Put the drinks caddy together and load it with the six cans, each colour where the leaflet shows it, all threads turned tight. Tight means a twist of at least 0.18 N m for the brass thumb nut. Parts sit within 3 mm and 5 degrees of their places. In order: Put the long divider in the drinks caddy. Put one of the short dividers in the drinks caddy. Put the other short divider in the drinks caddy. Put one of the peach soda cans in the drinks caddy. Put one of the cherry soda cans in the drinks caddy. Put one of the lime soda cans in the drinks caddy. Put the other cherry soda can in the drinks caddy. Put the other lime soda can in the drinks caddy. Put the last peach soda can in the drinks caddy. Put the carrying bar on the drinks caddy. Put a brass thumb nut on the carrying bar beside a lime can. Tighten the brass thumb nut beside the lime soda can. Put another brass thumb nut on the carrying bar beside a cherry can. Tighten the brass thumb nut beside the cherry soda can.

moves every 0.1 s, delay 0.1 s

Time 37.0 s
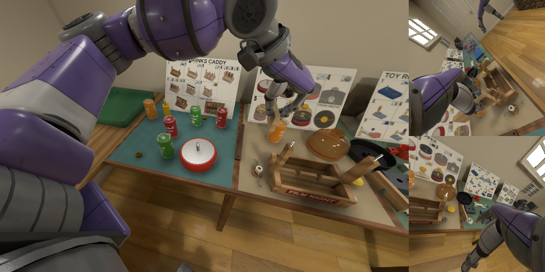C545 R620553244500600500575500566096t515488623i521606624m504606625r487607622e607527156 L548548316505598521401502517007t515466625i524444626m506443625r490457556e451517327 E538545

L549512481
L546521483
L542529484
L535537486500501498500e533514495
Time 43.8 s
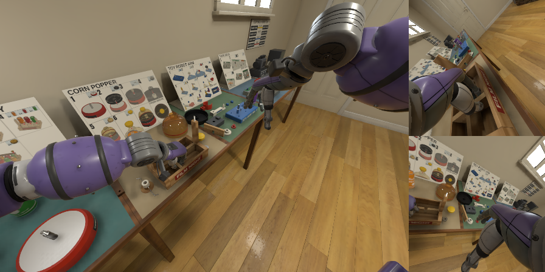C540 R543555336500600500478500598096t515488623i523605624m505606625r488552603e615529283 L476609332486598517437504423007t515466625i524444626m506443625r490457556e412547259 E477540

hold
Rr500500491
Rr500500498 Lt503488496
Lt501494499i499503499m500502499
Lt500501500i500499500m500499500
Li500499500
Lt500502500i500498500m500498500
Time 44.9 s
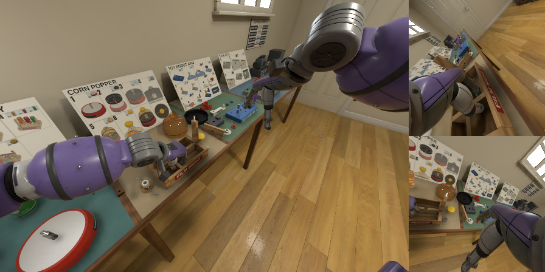C540 R543555336500600500478500598096t515488623i523606624m506606625r490540567e615529283 L476610332486598517437504423016t515470625i524440626m506438625r490457556e412547259 E477540

Li499496500r500502508
Li499499499
Lr500500504
Rt500501500i501497501m500499500
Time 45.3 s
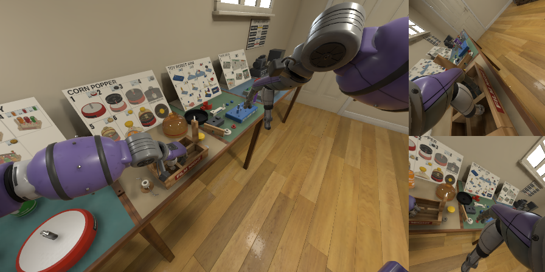C540 R543555336500600500478500598096t515488623i523606624m506606625r490540567e615529283 L476609332486598517437504423023t515472625i523435625m506434625r490460564e412547259 E477540

R497500508500502500500t500506501i501490501m500493500e495497506 L500491500
R493500520500505500500t500512501i500485501m500488500e488496516 L500478500e500493501
R488501532500509500500t500514501i500488500m500488500e479497526 L499463500499496500500e496477502
R484501541500511500500t500512500i500489500m500488500e472499532 L498456499498492499500e496469503
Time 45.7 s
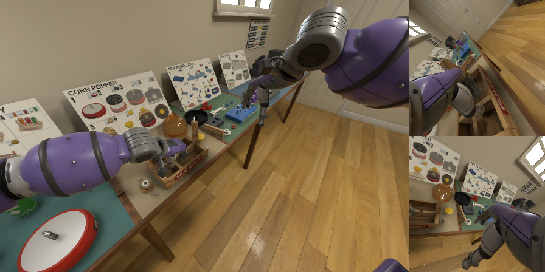C540 R541555342500600500483500599083t515497624i524593626m506597625r490540567e613529286 L476604332486598516437504422023t515472625i523434625m506434625r490460566e411545259 E477540

R482499547500513500500t500510500i500489500m500488500e467498534 L497447499498489498500
R482499549500513500500t500512500i500489500m500488500 L494446496498487498500
R482502548501513500500t500513500i500489500m500488500 L489447493498487498500
R482506548501514500500t500511500i500489500m500488500 L485449490498487498500
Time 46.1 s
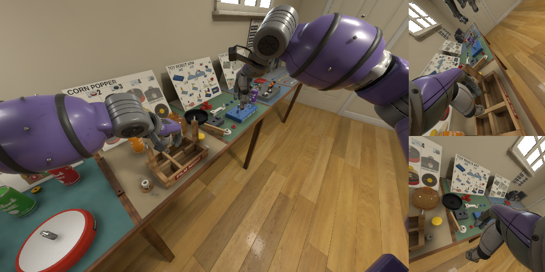C540 R534554362500600499501501600055t515511624i524579626m506582625r490540567e599527299 L474581331486598512451503413023t515472625i523434625m506434625r490460566e409532259 E477540

R482513547501514499500t500510500i500494500m500493500 L479452486498487498500
R483521544501514500500t500502500i500496500m500495500 L473457482498487498500e484475480
R486531537501513500500t500503500m500497500 L468465477498487498500e480480474
R489539531501513500500t500503499i500497499m500497499r500500499 L463472473499487498500e478486469
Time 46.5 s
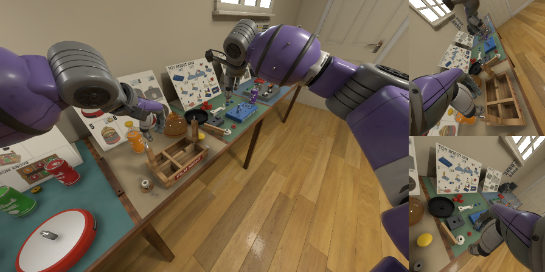C540 R527561381500600499521501598036t515521624i524571626m506572625r490540567e582528310 L464562324487599507468503405023t515472625i523434625m506434625r490460566e404522253 E477540

R491545523502513500500t500499500i500500499m500499500 L460481472499487498500e476491464
R493550517501514500500t500502500i500499500m500498500 L457489470498487497500
R495551512501513500500t501510498i499496499m500495499r500501498 L455494469498487497500
R497548507501512500500t500501500i500501500m501500500r500500499 L455498469499487498500
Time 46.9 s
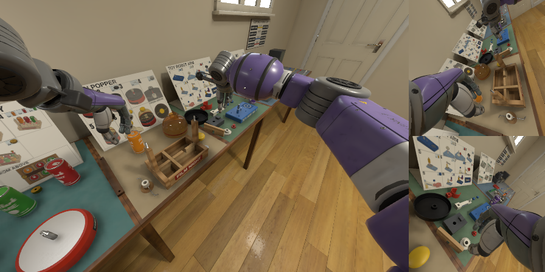C540 R524580390500600499540501592032t515522624i524569625m506570625r490540566e570534314 L447555311490599503487502401023t515472625i523434625m506434625r490460566e394517238 E477540

R499541503501510500500t500499500m500502500r500500501 L455500468499487498500
R500529501501508500500m500503501 L457500469499487498500e485506454
R501518500i500501501 L455500468499487498500e488505451
R499507500 L455500468499487497500e492505451
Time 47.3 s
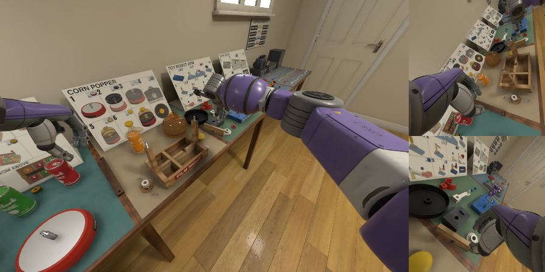C540 R523595391500600500552500586032t515524624i524570625m506571625r490540566e563542315 L429554298493600501506502400023t515472625i523434625m506434625r490460566e386520218 E477540

R500501500500501500500 L455500468499487497500
R500500500 L455500468499487498500
R500500500500500500500 L457501469499487498500
L459500470500488498500
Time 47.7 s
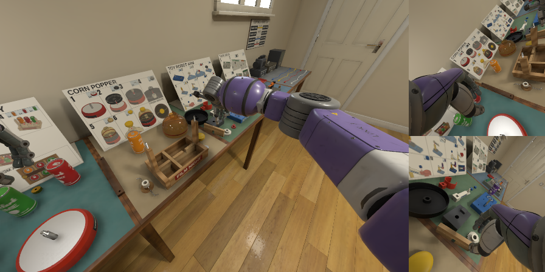C540 R523596391500600500553500585032t515524624i524570626m506571625r490540566e562542315 L410555284497600500525500403023t515472625i523434625m506434625r490460566e384524198 E477540

L465500475500490498500
L474500482500493499500
L485500490500495499500
hold
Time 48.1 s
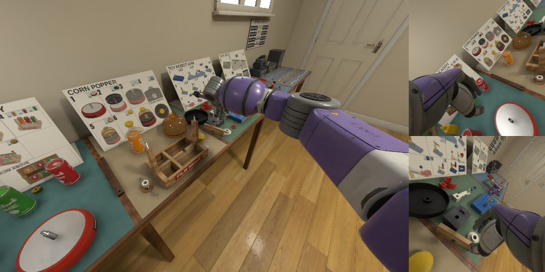C540 R523596391500600500552500585032t515524624i524570626m506571625r490540566e562542315 L397555275500600500538500408023t515472625i523434625m506434625r490460566e386527183 E477540

hold
L500500500
hold
R501508500
R502519501
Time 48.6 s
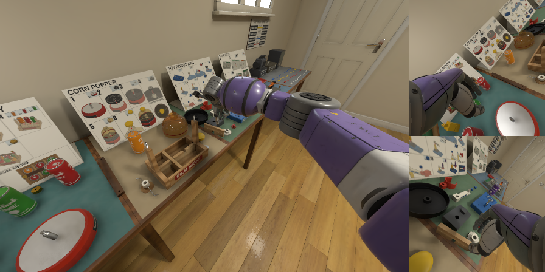C540 R523596391500600500552500585032t515524624i524570626m506571625r490540566e562542315 L396555274500600500539500408023t515472625i523434625m506434625r490460566e386528182 E477540

R502527501
R501529501
R500525500
R499518500
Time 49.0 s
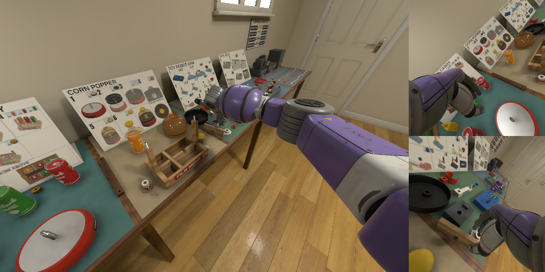C540 R524606391500600499552500585032t515524624i524570626m506571625r490540566e561547314 L396554274500600500539500408023t515472625i523434625m506434625r490460566e386528182 E477540

R500510500
hold
hold
Rt500503501i500495500m500496500
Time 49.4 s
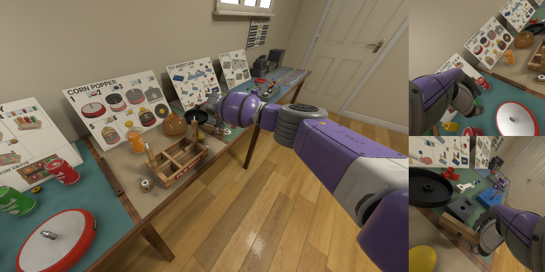C540 R524611392500600500552500585032t515524624i524570626m506571625r490540566e560549314 L396554274500600500539500408023t515472625i523434625m506434625r490460566e386528182 E477540

Rt500504501i500494500m500495500
Rt500504500i500494500m500495500
Rt500506500i500494500m500495500
Rt500505500i500494500m500495500
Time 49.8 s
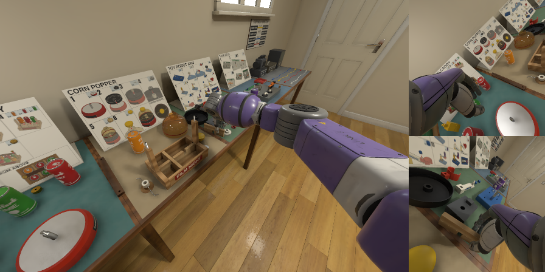C540 R524611392500600500552500585022t515528625i524564626m506566626r490540566e560549314 L396554274500600500539500408023t515472625i523434625m506434625r490460566e386528182 E477540

Rt500504500i500494500m500494500
Rt500505500i500493500m500494500
Rt500505500i500493500m500494500
Rt500501500i500498500m500494500
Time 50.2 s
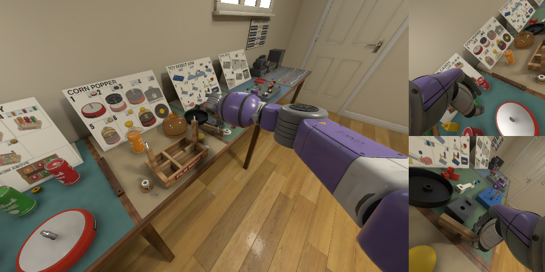C540 R524611392500600500552500585011t515532625i524558626m506559626r490540566e560549314 L396554274500600500539500408023t515472625i523434625m506434625r490460566e386528182 E477540

Rt500503499i500497499m500499499
Rt500508498i499495498m500498499r500500499
Rt501513496i499493498m500497498r500500497
R500497500t501515495i498492497m500494497
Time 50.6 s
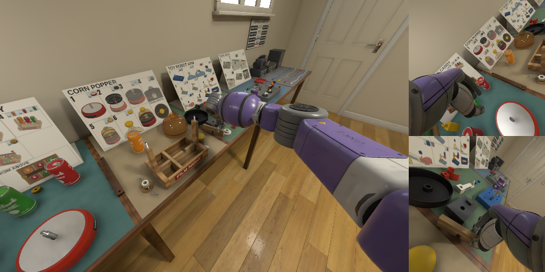C540 R524611392500600500552500585009t515533625i524556626m506557626r490540566e560549314 L396555274500600500539500408023t515472625i523434625m506434625r490460566e386528182 E477540

R500486500r500500497
R500475500t501513496r500500497
R500473500i498492497m499494497r500500497
R500478500t502513496r500500497
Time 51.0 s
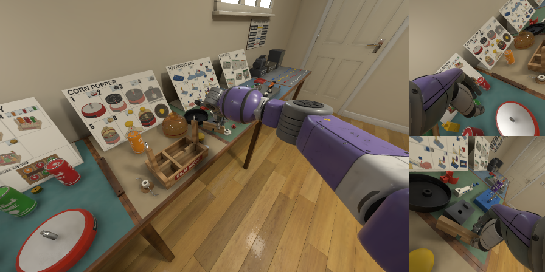C540 R524604392500600500552500585007t515534624i524556626m507557625r490540561e561547314 L396554274500600500539500408023t515472625i523434625m506434625r490460566e386528182 E477540

R499488500
Rr500501497
hold
hold
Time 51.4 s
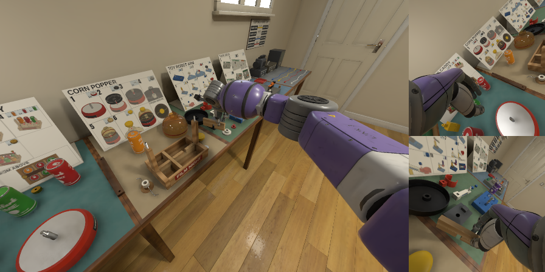C540 R524600391500600500552500585007t515534624i524556626m506557625r490541558e562544315 L396555274500600500539500408023t515472625i523434625m506434625r490460566e386528182 E477540

R500486500r500501499
R500471499500501500500
R498457497500503500500
R496449495500504501500r499501499
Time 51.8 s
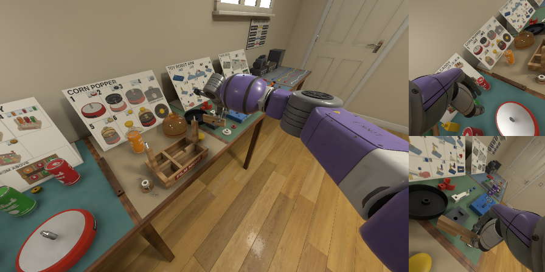C540 R524592391500600500553500585007t515534624i524556626m506557625r490542557e563541315 L396554274500600500539500408023t515472625i523434625m506434625r490460566e386528182 E477540

R493447491500503501500
R491446488500503500500
R486450482499503500500
R481454476499504501500
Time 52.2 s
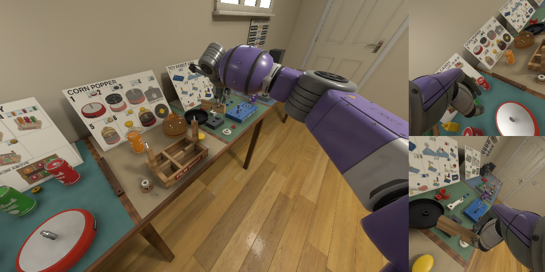C540 R520569387499600500557500582007t515534624i524556626m506557625r489543556e563532316 L396554274500600500539500408023t515472625i523434625m506434625r490460566e386528182 E477540

R476463468499504501500
R471473462499503500500e491478499
R467485458499503500500e490476499
R466496456500503500500e488476498 Le500500499
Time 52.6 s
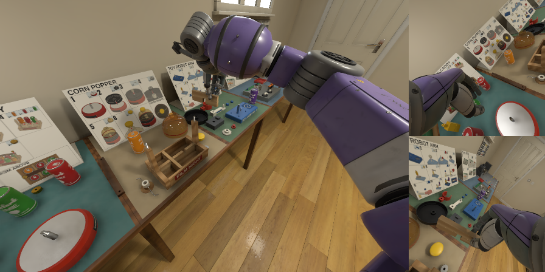C540 R510555373498600500561501579007t515534624i524556626m506557625r489543556e559524316 L396555274500600500539500408023t515472625i523434625m506434625r490460566e386528182 E477540

R466509456499503501500e484479498
R469519459499504501500e484482497
R472531463499504501500e481487498
R476539470499503501500e480493499
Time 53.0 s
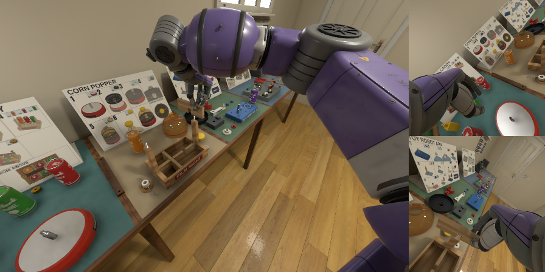C540 R496559355497600501565501576007t515534624i524556626m506557625r489543556e554514314 L396554274500600500539500408023t515472625i523434625m506434625r490460566e386528182 E477540

R482547478499503501500e481497499
R488553484499504501500e484508501
R493554490499504501500
R496550494499503501500
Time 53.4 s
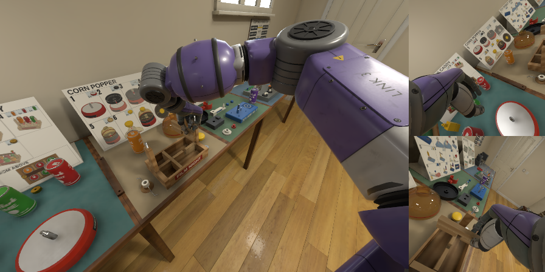C540 R489580346496600500569503572007t515534624i524556626m506557625r489543556e546513314 L396554274500600500539500408023t515472625i523434625m506434625r490460566e386528182 E477540

R498542497
R500530499500501500500
R500515500
hold
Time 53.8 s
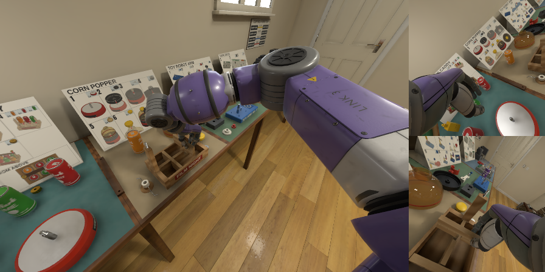C540 R488596345496600500571503570007t515534624i524556626m506557625r489543556e543522315 L396554274500600500539500408023t515472625i523434625m506434625r490460566e386528182 E477540

hold
Rt503513496
hold
R500501501
R499502501500500501500
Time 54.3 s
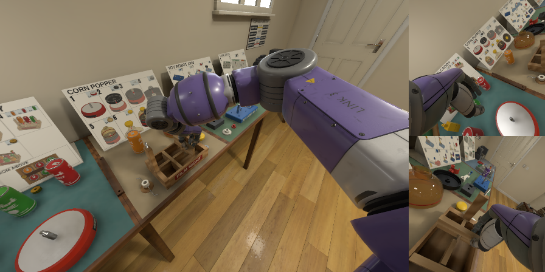C540 R488596345496600500571503570007t515534625i524556626m506557625r489543556e542523316 L396554274500600500539500408023t515472625i523434625m506434625r490460566e386528182 E477540

hold
hold
hold
R500500500501499500500
hold
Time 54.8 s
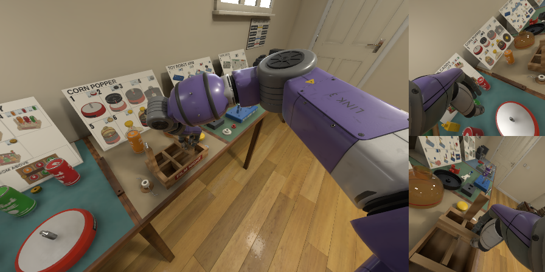C540 R488596345495600500571504570007t516534625i524556626m506557625r489543556e542524316 L396554274500600500539500408023t515472625i523434625m506434625r490460566e386528182 E477540

R500500500501499500500
hold
hold
R500501500
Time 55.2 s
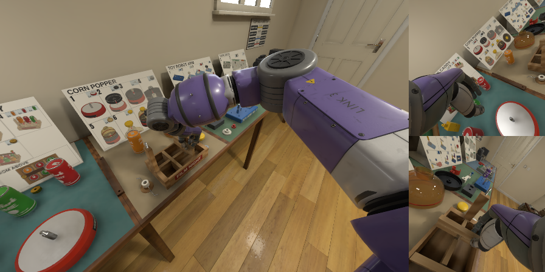C540 R488597345495600501570503571007t516534625i524556626m506557625r489543556e543523316 L396554274500600500539500408023t515472625i523434625m506434625r490460566e386528182 E477540

R501503500499499501500
R501505499
R500505499
R500506500
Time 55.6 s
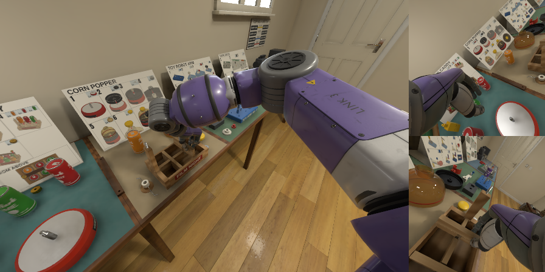C540 R488598345494600500569504572007t516534625i524556626m506557625r489543556e543524316 L396554274500600500539500408023t515472625i523434625m506434625r490460566e386528182 E477540

R500506500
R500506500
R500506500
R500506500
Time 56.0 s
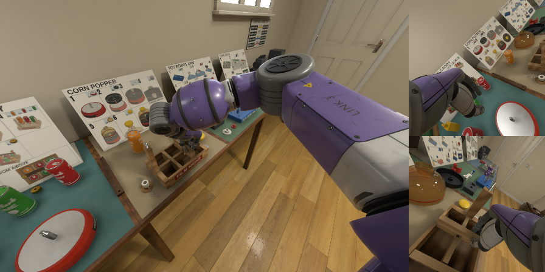C540 R488600345494600500569504572007t516534625i524556626m506557625r489543556e543525316 L396554274500600500539500408023t515472625i523434625m506434625r490460566e386528182 E477540

R500506500
R500506500
R500506500
R500506500
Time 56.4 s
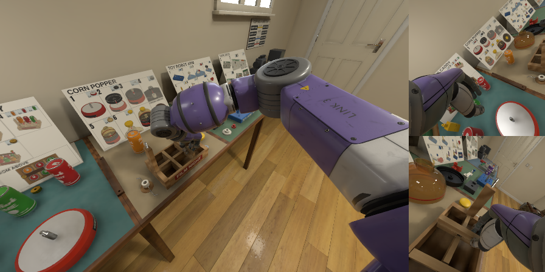C540 R488603345494600500569504572007t516534625i524556626m506557625r489543556e543527316 L396554274500600500539500408023t515472625i523434625m506434625r490460566e386528182 E477540

R500505500
R500505500
R500505500
R500506500
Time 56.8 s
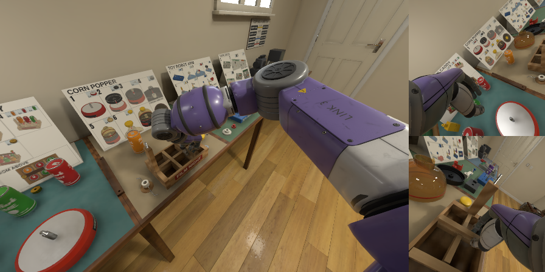C540 R488605345494600500569504572007t516534625i524556626m506557625r489543556e542528316 L396554274500600500539500408023t515472625i523434625m506434625r490460566e386528182 E477540

R500506500
R500506500
R500506500
R500505500
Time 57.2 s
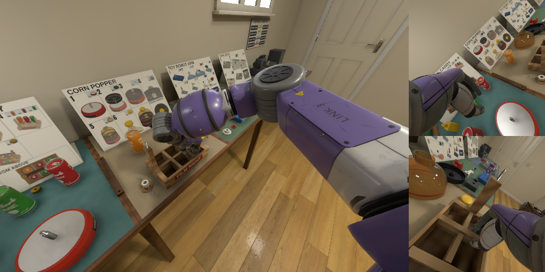C540 R488608345494600500569504572007t516534625i524556626m506557625r489543556e542530316 L396554274500600500539500408023t515472625i523434625m506434625r490460566e386528182 E477540

R500503500
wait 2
Rt501509497i499494498m500496498
Rt500503500i500498500m500499500
Rt500499500i500501500m500501500
Rt500499500i500502500m500502500
Rt500499500m500502500
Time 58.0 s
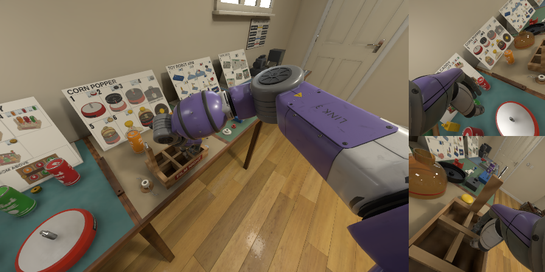C540 R488609345494600500569504572009t515532625i525556627m506557625r489543556e541530316 L396554274500600500539500408023t515472625i523434625m506434625r490460566e386528182 E477540

Rt500498500i500503500m500503500
Rt500494500i499508500m500506500r500499502
Ri499508499m500506500r500499505
Rt500498499r501497506
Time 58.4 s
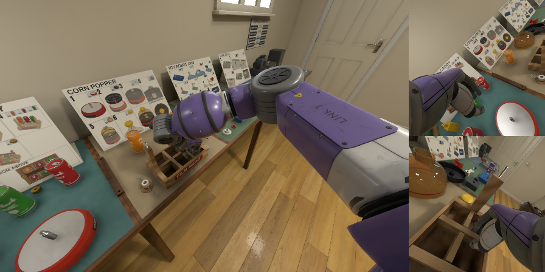C540 R488609345494600500569504572016t515530625i524560626m506561625r489543556e541531316 L396554274500600500539500408023t515472625i523434625m506434625r490460566e386528182 E477540

Rr501498506
R500497500t500502500r500499505 L501500503t500502500i500497501m500497500
R500485500 L505500515500502500500t500508500i500492501m500492500
R500470500500499500500i500499500r500500502 L510500528500504500500t500513499i500487500m500487500e496492528
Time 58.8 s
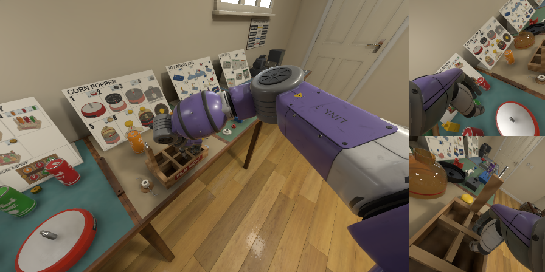C540 R488609345494600500569504572023t515528624i523566625m506565625r490540564e542530316 L396554275500600500539500408024t515473625i523434625m506434625r490460566e386528183 E477540

R500456500500492500500 L514500541500506500500t501517500i500484500m500484500e496488541
R502448500500485499500 L517500550500507501500t500517500i500484500m500483500
R506445499500482498500 L519501554500507501500i500489500m500489500
R509444499500482499500 L519501554500507500500
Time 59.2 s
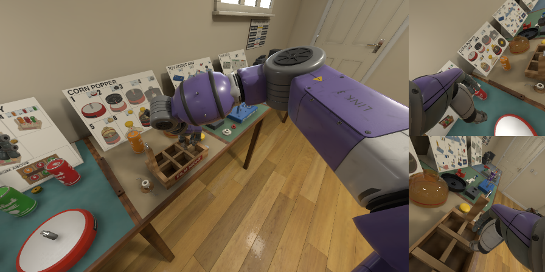C540 R488592345495600500561503579022t515528625i523565625m506565625r490540566e547521316 L402554291500600500531499405060t515490625i523416626m507416626r490460566e384524199 E477540

R515445498500482499500 L519500553501508500500
R520447497500482499500 L519500554501508500500
R529454495500482498500e544478486 L519500554501507500500e515495549
R537459494500482499500 L519501555501507500500e520495550
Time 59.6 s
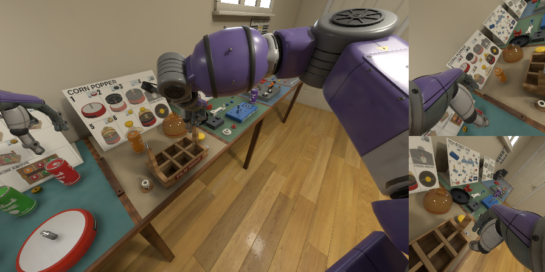C540 R494569344496600499538502592022t515528625i523565625m506565625r490540566e561509312 L409555313500600499521499402071t514496625i523411626m507411626r490460566e387522221 E477540

R545472493500482499500 L518502553501507501500e522499547
R552482492500482499500 L519506554501508501500e525501547
R554493491500482499500e564523472 L518511552501508500500
R555498491500482499500e562531467 L517519550501507500500
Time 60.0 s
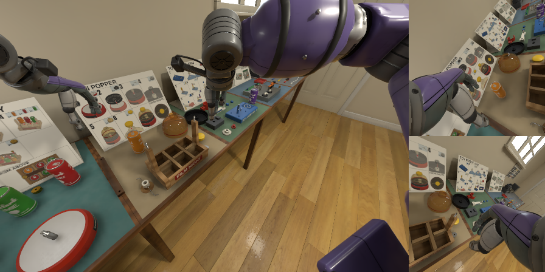C540 R513556341498600499512501599022t515528625i523565625m506565625r490540566e586506303 L417556336500600499510499400071t514496625i523410626m507411626r490460566e396521242 E477540

R555500491500482499500e557536462 L515529545501507500500
R551500492501484499500e546535461 L513537538501507500500
R541500494501488499500 L509544528501507500500
R529500495500491499500 L506548520501507500500
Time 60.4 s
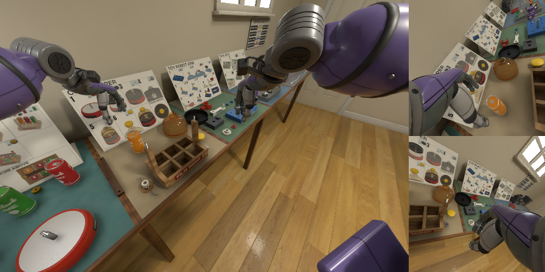C540 R535555338499600500486500599022t515528625i523565625m506565625r490540566e610521288 L424567355500600499499499400071t514496625i523410626m507410626r490460566e409526259 E477540

R514500498 L501541511501506501500
L500530504501504501500
R500500500 L499515501
hold
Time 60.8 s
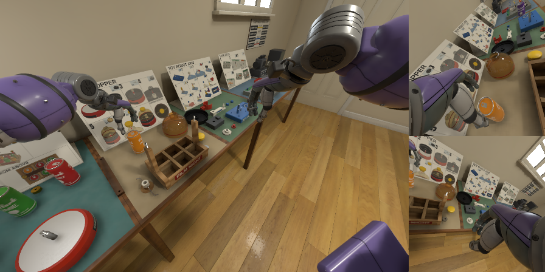C540 R543555336500600500478500598022t515528625i523565625m506565625r490540566e616525281 L426583361500600499490499400071t514496625i523410626m507411626r490460566e415535263 E477540

R500500500500499500500
hold
R500500500500500500500
L500502500
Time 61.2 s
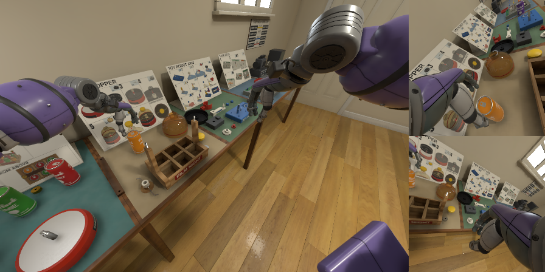C540 R543555336500600500477500597022t515528625i523565625m506565625r490540566e616525281 L426584361500600500490500400071t514496625i523410626m507411626r490460566e415536263 E477540

L500510500500500499500
L499518500
L499520501
L500519501
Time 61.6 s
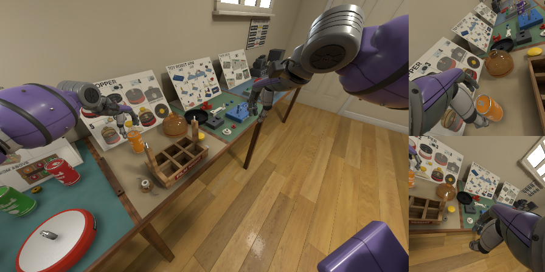C540 R543555336500600500478500598022t515528625i523565625m506565625r490540566e616525281 L425588361500600500490500400071t514496625i523410626m507411626r490460566e415538263 E477540

L501515500
L500512500
hold
L500502500
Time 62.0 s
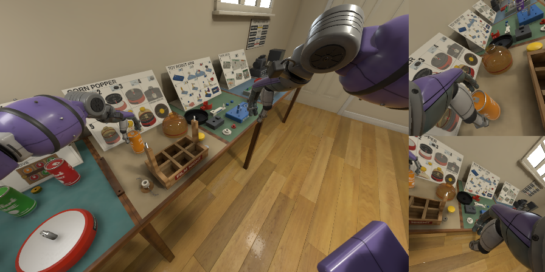C540 R543555336500600500478500598022t515528625i523565625m506565625r490540566e616525281 L425595361500600500490500400071t514496625i523410626m507411626r490460566e416542263 E477540

Lt501501500i500499500m500501500
Lt501497500i500503500m500505500
hold
Lm500505500
